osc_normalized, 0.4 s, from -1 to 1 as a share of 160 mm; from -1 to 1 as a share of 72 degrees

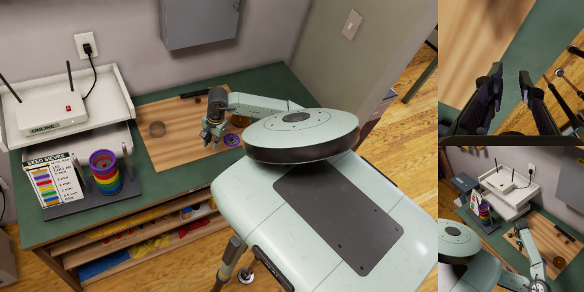R 504 -102 927, 0 1 -100, -95 -30 0, 23. Base. Camera -50 462 1975, 40 -44 -80, -64 -76 11

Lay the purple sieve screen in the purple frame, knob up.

[0.073, -0.566, -0.174, 0.005, -0.002, -0.008, 0.62, 0.000, 0.000, 0.000]
